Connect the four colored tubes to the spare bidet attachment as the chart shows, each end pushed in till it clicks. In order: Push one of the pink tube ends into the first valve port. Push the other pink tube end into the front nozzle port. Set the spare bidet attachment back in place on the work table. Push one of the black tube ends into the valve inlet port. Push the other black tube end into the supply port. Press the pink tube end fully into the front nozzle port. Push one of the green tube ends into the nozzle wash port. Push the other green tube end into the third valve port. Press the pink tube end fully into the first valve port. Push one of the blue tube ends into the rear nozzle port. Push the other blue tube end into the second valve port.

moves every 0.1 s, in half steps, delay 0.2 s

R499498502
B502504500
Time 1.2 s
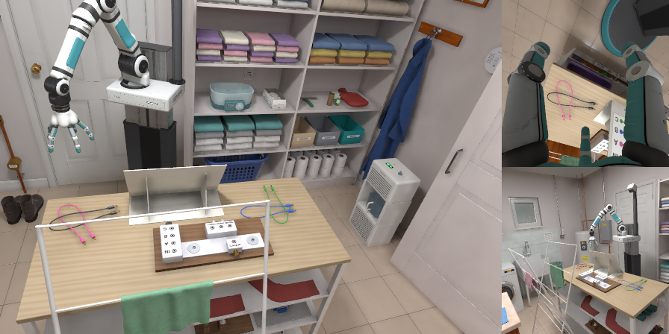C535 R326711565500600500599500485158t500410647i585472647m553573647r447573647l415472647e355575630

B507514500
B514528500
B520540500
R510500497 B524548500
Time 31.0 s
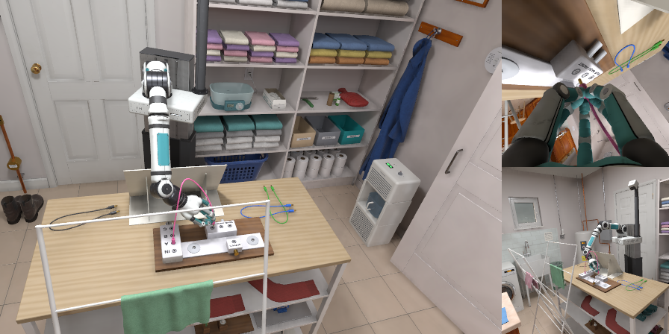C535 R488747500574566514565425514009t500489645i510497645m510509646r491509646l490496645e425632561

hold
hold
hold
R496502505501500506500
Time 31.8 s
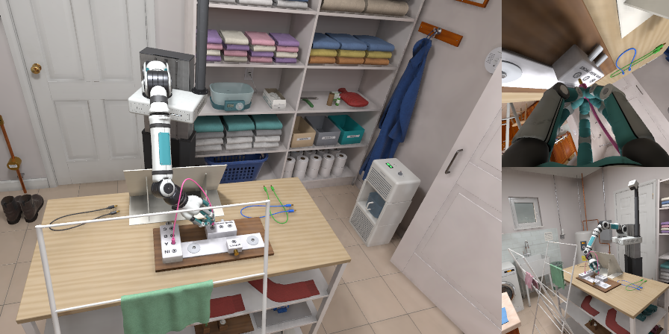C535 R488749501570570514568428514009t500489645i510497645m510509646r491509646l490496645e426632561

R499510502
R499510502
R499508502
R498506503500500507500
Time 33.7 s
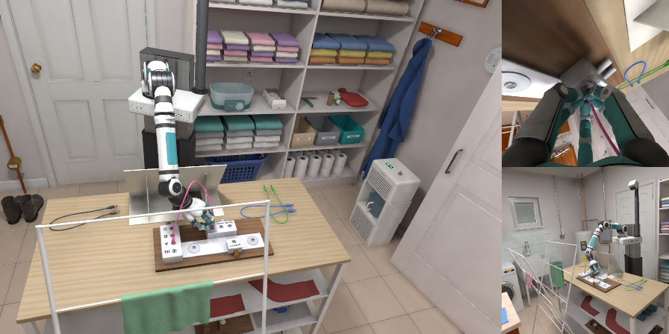C535 R487755500560579511577439516012t500489645i510498645m510513647r491512647l490498644e429632562

R498502503i512495502m505508501r494508501l488496502
R495498504m504508501r495508501
R493496502t500494502m502504501r498503501
R492498501t500494502m500501500r500501500
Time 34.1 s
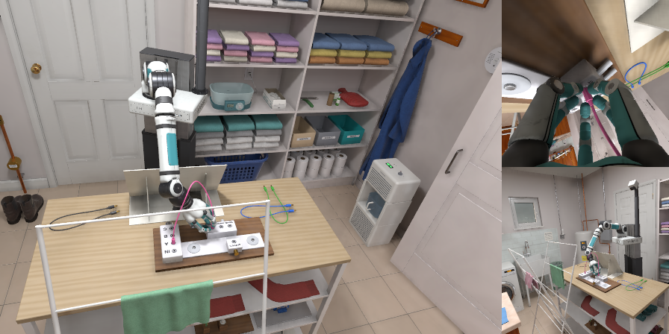C535 R487755500559580512578439516029t500479645i522493646m514519646r486519647l478493646e429632562

hold
R494498501t500499500
R494496501t500501500m500499500r500499500
R493494502
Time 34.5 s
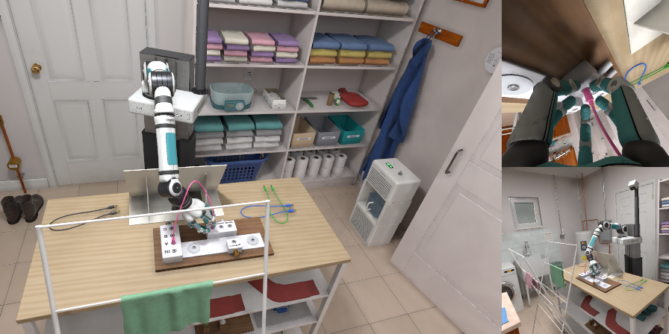C535 R486755500559580512578440516036t500473647i524492646m515521647r485521647l476492647e429632562

R493492502
R490486500
R483474499
R477458497506508502500
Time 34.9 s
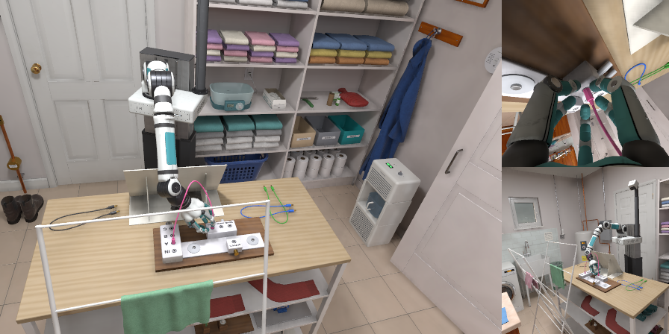C535 R485755500559580512578440516035t500474647i524492646m515520647r485520647l476492647e428631562

R472442496512518504500
R466424494518526506500
R458408493521532509500t500503500i499501500m499499500r502498500l502500500
R447392490523536510500t500503499i498501499m498498499r502497499l503501499
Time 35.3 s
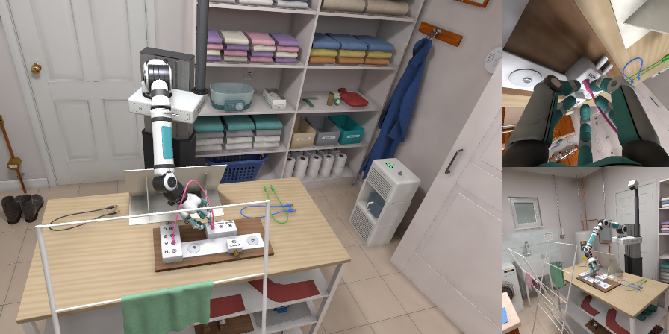C535 R479743499558580511581441502035t500474647i524492646m515520647r485520647l476492647e424622564

R437384490525538509500t500506497i493503497m495493497r505493496l508502497
R430384492527540511500t500501500i501500500m500499500r501499500l500501500
R421376487524542511500i500500501m500501501r499501501l499500501
R410376492524544511500m501503502
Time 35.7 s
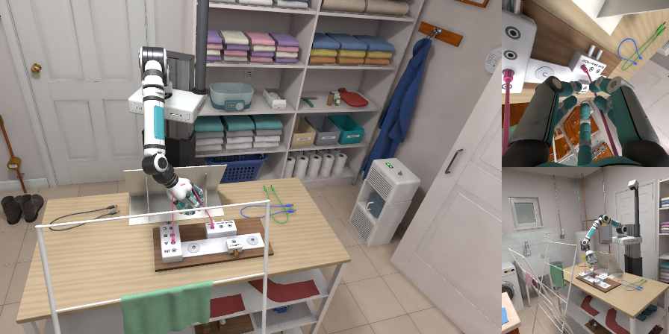C535 R469725497556582511581448473025t500479645i520494645m512516645r488516645l481494645e418607570

R405384492526544512500m501503502
R398396495529546515500m501501500
R393410498529548515500
R386426503531550516500l501499500
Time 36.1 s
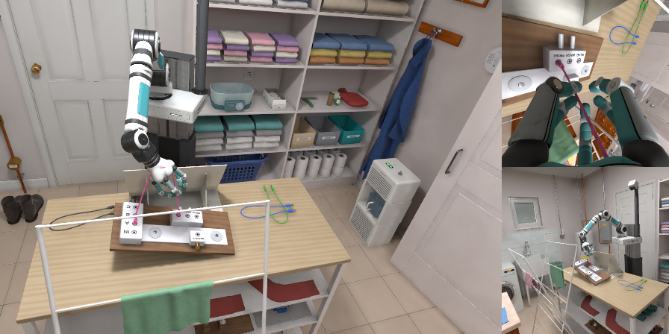C535 R450703495553584511570464438029t500478647i522493646m513519647r487518646l478493647e409596577

R383444508531550516500
R380464511529550518500
R378484515529552518500
R378506517529552518500
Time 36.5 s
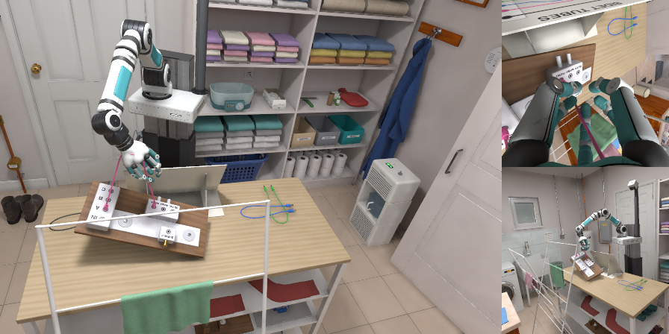C535 R424691497549586514540492409031t500478647i521493646m514519646r487520647l478493647e400593580

R380526521531550519500
R385546525530550520500r499494498
R392560526528548519500r500492498
R402574528528546519500r500490497
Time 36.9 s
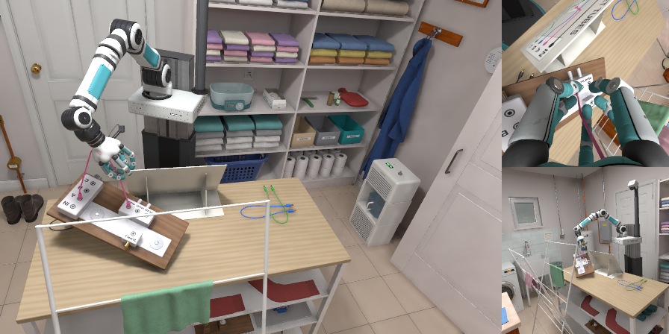C535 R399698501547587518503519402033t500478647i521493646m514519646r486524648l478493647e389596579

R411584530528544519500r500490497
R422596529527544521500r500492498
R431600525525542519500r502490497
R440606529527540518500r501491497
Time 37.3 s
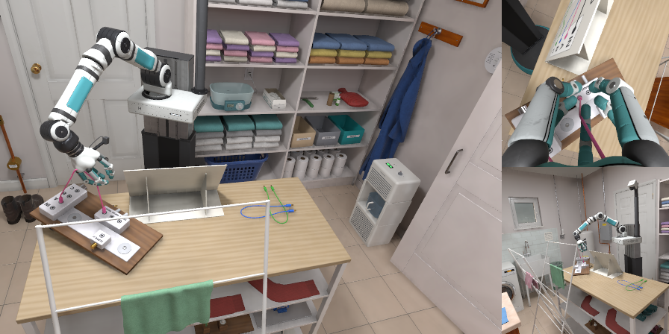C535 R381715506546586522472537412032t500477647i521493646m514519646r485522648l478493647e379607574

R447618533526542515500r501500500
R461610528525542514500r500504501
R473594522523538513500r500505502
R488566516520530510500r498505502
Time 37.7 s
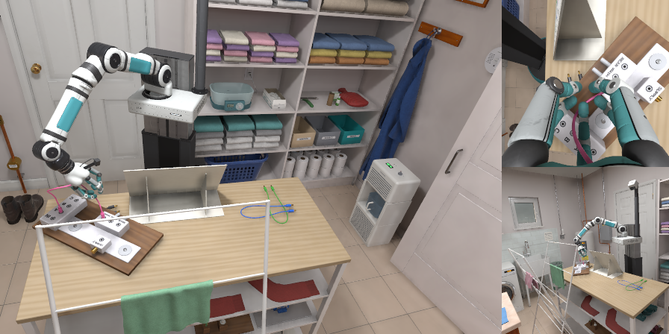C535 R368740512544586525439549437027t500477647i521493646m514519646r488514645l478493647e372621569

R496540512515522507500m499500500r497504502
R498518509508512503500r495505503
Rr493505504
Rr492506504
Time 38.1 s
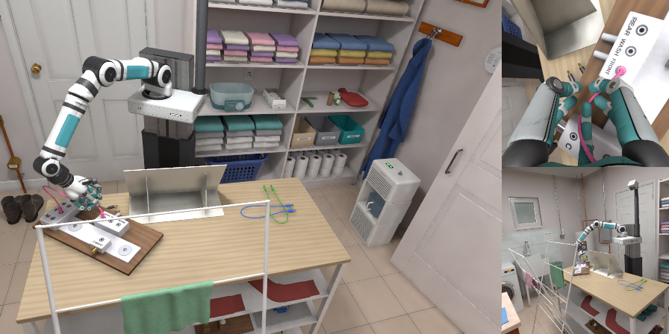C535 R366750514544585528428552454026t500478647i521493646m514519646r492516644l478493647e370629567

Rr491506504
R498496503t500498500i502500501m500501501r489508504l499500500
R494488501495494504500t500495500i506498501m503504501r486512504l495499500
R491476498492488507500t500492500i509497500m506508500r483516503l492497500
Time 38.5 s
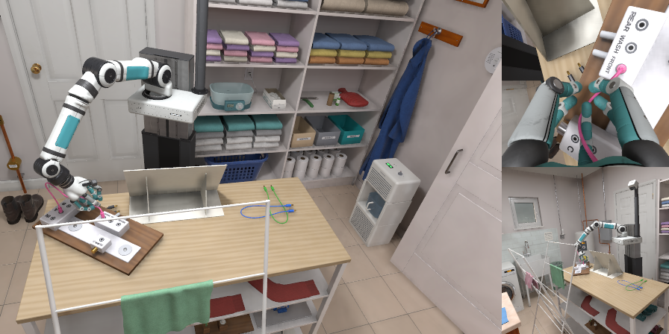C535 R366750514544585528428552455027t500477647i522493647m513519647r491516645l478493647e370629567

R491470498491486508500t500490500i510497500m509511500r480519503l490497500
R491472498490484510500t500489500i510497500m507510500r478521502l489496500
R492474497488484509500t500489500i510496500m506508500r478522501l489496500
R491476495490484507500t500489500i511496500m506507500r478523499l489496500
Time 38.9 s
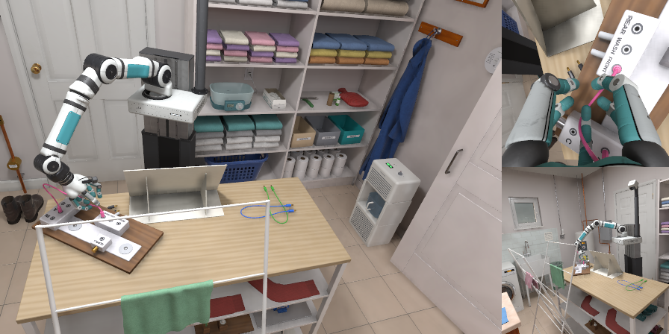C535 R365746513538589526429546447049t500468647i531490647m520527647r482526646l470490647e372623568

R491476495491486508500t500489500i511496500m506508500r479522498l489496500
R489478494490486510500t500489500i511497500m507509500r480522497l489497500
R491478495490484510500t500489500i511497500m507509500r481521496l489497500
R491478495490484510500t500489500i511496500m507510500r483521496l489497500
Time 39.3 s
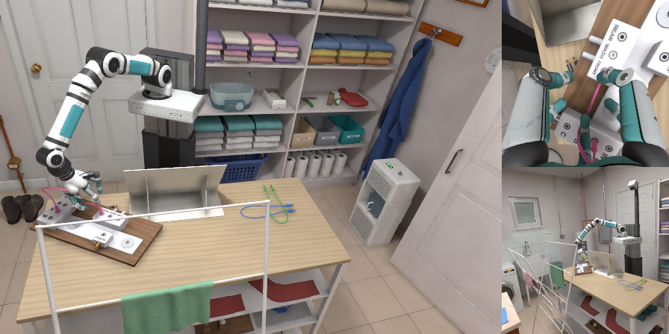C535 R363742511530593523432537436082t500453647i543486647m527537647r467543645l457486647e374617570

R491478495488484509500t500489500i511496500m507510500r484520496l489496500
R491478495488486509500t500490500i511496500m506509500r485520496l489496500
R492480494490486510500r488517497
R492480494490484510500r490514498
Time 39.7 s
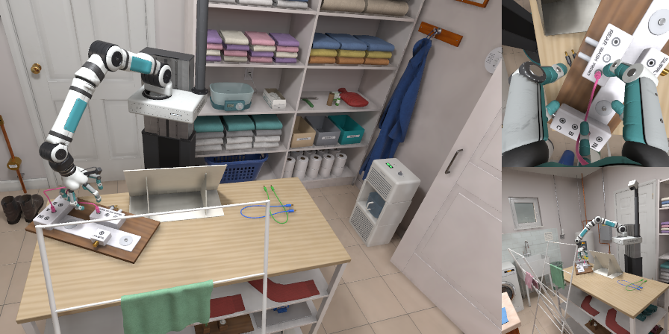C535 R362738510521596518438527426115t500438647i558481647m536550647r456558643l442481647e376612571

R492480494490484510500r492510499
R492478494487486510500r494507499
R494478495487484510500r496505500
R494478495490484510500r497504500
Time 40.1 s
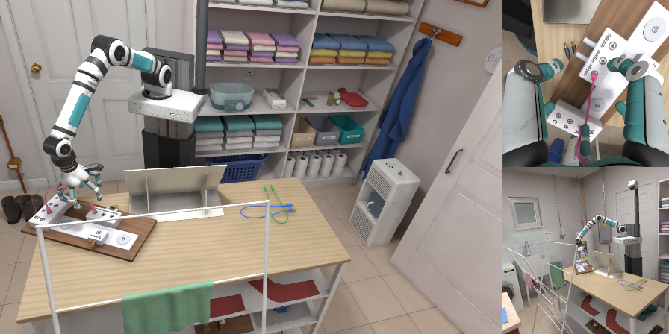C535 R361735508514598513444519419122t500435647i562480647m538552647r454562645l438480647e379607574

R494478495490484510500r497503500
R495476494487486510500r497503499
R496476495487486510500r497503499
R495474496490486510500r497504499
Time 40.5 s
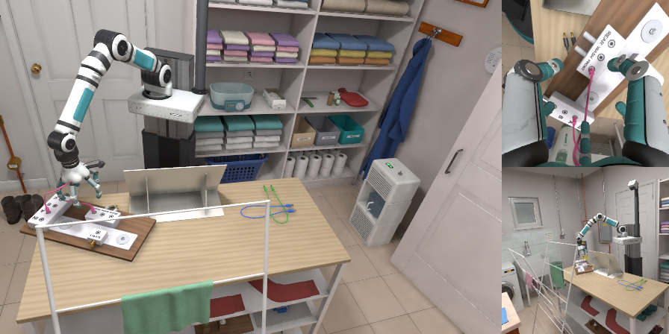C535 R360732507507600507452509413118t500435647i562480647m538553647r458557647l438480647e381602576

R498476499494488508500r503497500
R498476499496492505500r505494501
Rr505494501
R499492502
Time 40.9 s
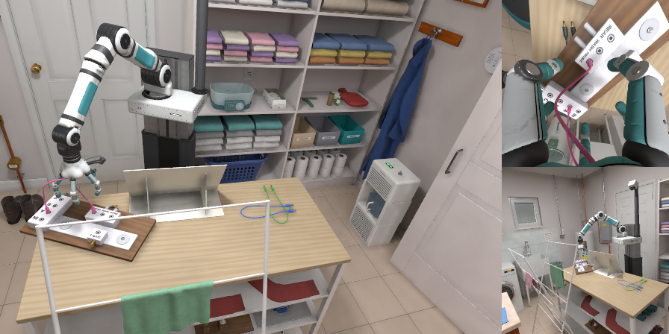C535 R359727505500600501460501408119t500435647i562480647m538553647r457558646l438480647e383598579

Rr502498500
hold
R500498500498504499500
R504498495498516499500
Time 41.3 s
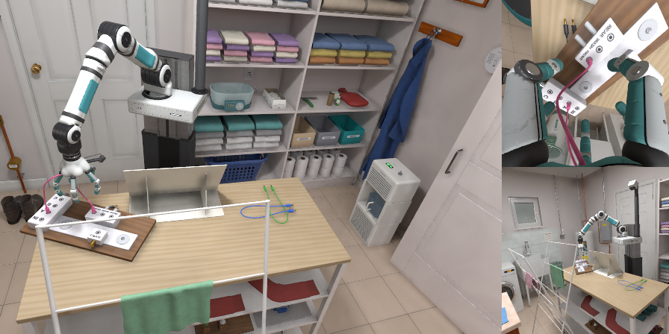C535 R359726505500600501461501408115t500435647i562480647m538553647r461553647l438480647e383598579

R505498491500530500500
R506500489500538500500
R504500488500540500500
R503498487500540500500
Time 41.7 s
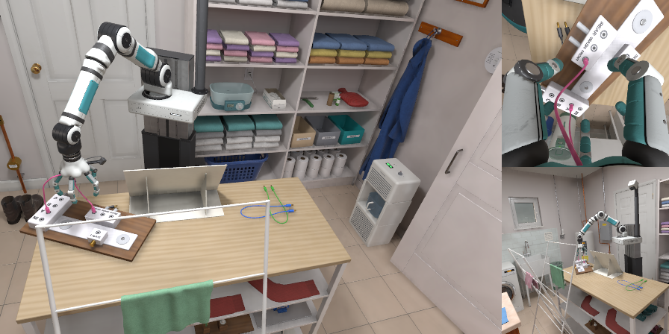C535 R360726503501600500441501419115t500435647i562480647m538553647r461553647l437480647e383599578

R503498487500540500500
R503498487500540500500
R501498486500538500500l501500500
R498498486500538500500
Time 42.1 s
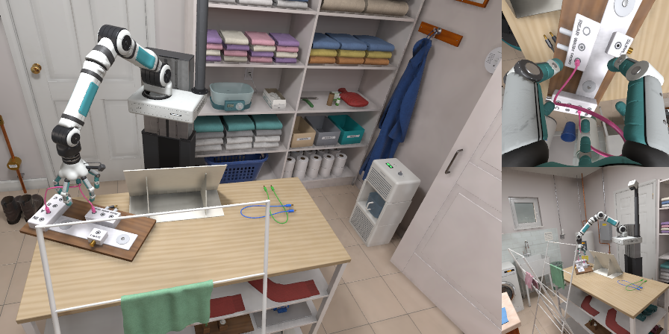C535 R360726500500600501422501438115t500435647i562480647m538553647r461553647l437480647e384601577

R497498488500540500500
R496498489500540500500
R494498488499538502500
R493498487499538502500l501500499
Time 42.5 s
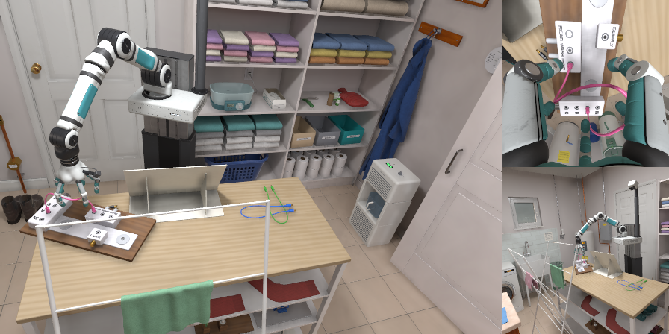C535 R360726496500600501406501466115t500434647i562480647m538553647r461553647l438480647e383603575

R493498487498538499500
R491496488498540499500
R490494490500540500500
R490490490500538500500l499500500
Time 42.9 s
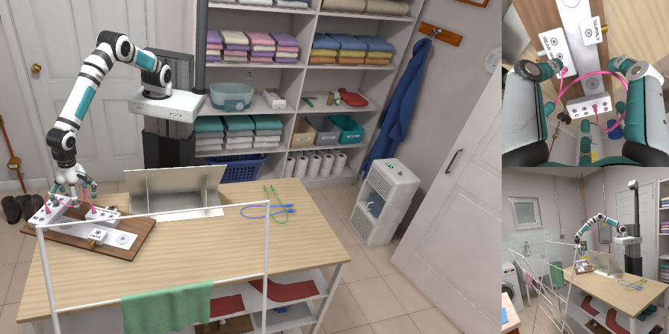C535 R359726493501600500400501491115t500434647i562479647m538553647r461553647l439480646e383605574

R490488490500538500500
R489488491499540502500l499500501
R488490493499540502500
R488488493500538500500
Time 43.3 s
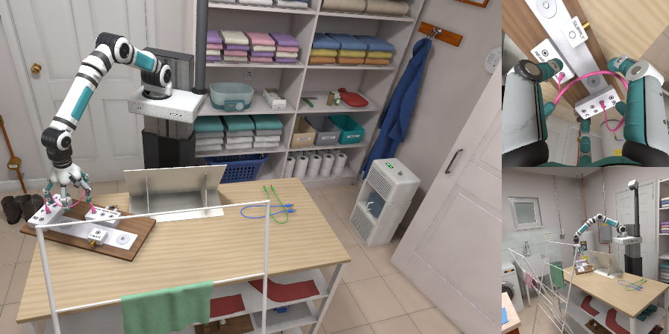C535 R356724490500600500403500524115t500434647i562479647m538553647r461553647l438480646e382606573

R486488495500538500500
R486488495500540500500
R485488496500536500500
R491492498500522500500
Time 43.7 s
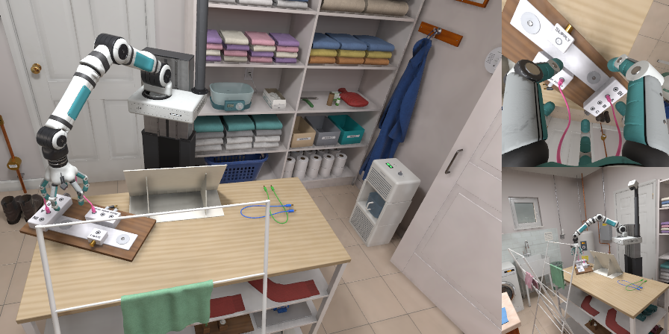C535 R353721489500600500414500551115t500434647i562479647m538553647r461553647l438480647e381607573

hold
hold
hold
hold
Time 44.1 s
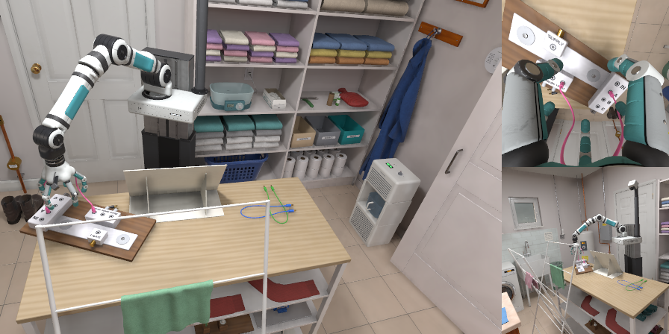C535 R353721488500600500417500556115t500434647i562479647m538553647r461553647l438480647e380608572

R499472502t500498500i502500500m502502500r499501500l498499500
R498444503t500494500i505499500m504505500r497504500l495498500
R498418503t500491500i508497500m506508500r495507500l492497500
R498406503t500490500i510497500m506509500r494509500l490497500
R489398504t500489500i511496500m506509500r493509500l489497500
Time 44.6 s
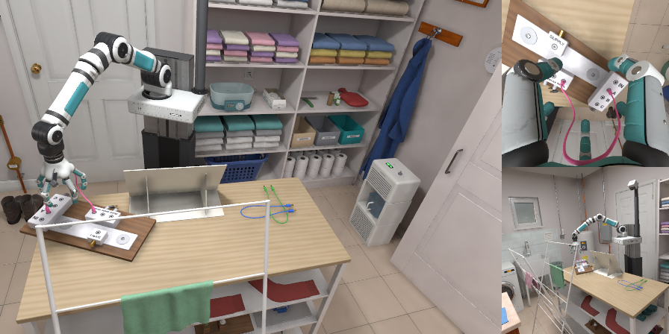C535 R352714488500600500417500556122t500430647i565479647m541556647r460556647l434479647e381603575

R475404509t500490500i511497500m506509500r493509500l489496500
R447432517503498500500t500491500i511497500m507509500r493509500l489496500
R421462525506494499500t500492499i508497499m505507499r495507499l492497499
R404488530507494498500r498504500l496499500
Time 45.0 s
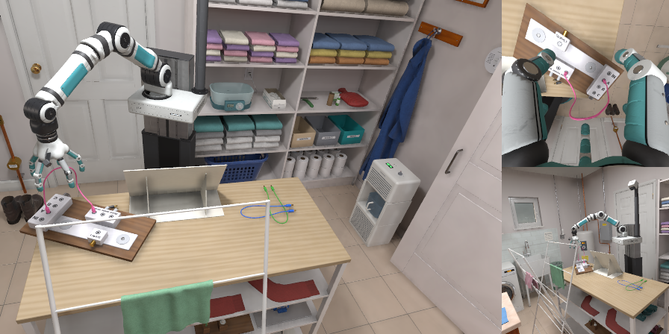C535 R349693489500600500417500556151t500417647i579474647m549568647r451568647l420474647e381597580

R403500531506494499500r499501500
R407514532506494499500t500499500i501500500
R417532529506494499500
R445562523
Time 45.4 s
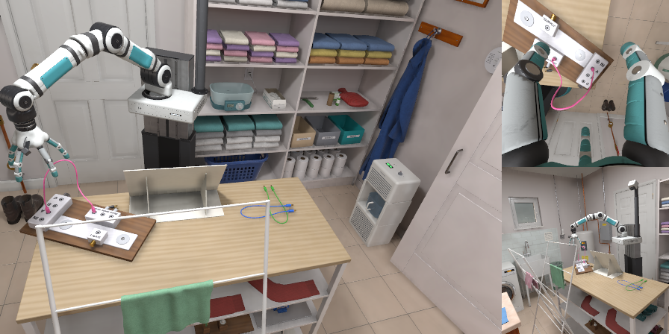C535 R327692496501600505414498552158t500410646i586472646m553573646r447573646l414472647e371602580

R473588515
R494598511
R503600510
R503600510
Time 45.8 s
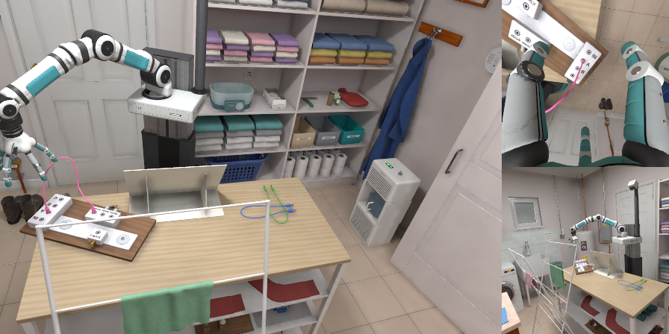C535 R319709499502600507414498550158t500410646i586472647m553573646r447573646l414472647e366610578

R503600510
R501600508
R501598508
R501590508
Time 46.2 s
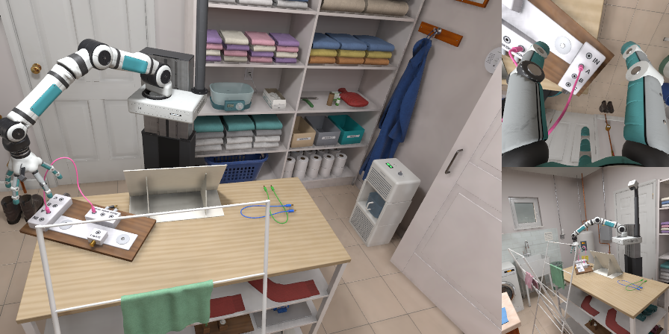C535 R319728501501600507414498550158t500410646i586472647m553573646r447573646l414472647e363619574

R502582507
R502566507
R502550507
R502526504
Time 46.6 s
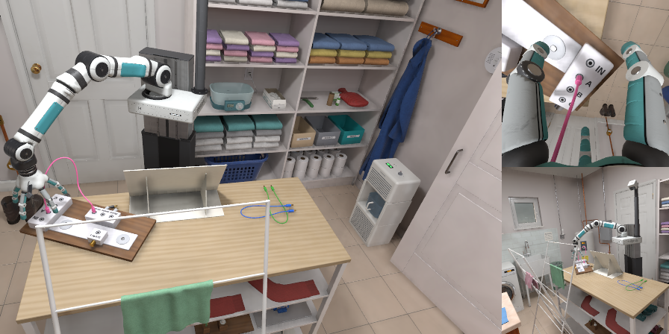C535 R319747502501600507414498550158t500410646i586472647m553573646r447573646l414472647e361629571

hold
R502498501
hold
hold
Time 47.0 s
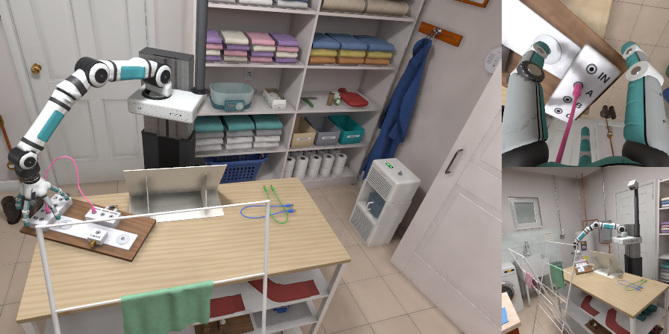C535 R319753502501600507414498550158t500410646i586472647m553573646r447573646l414472647e361631570

hold
hold
R502498501
hold
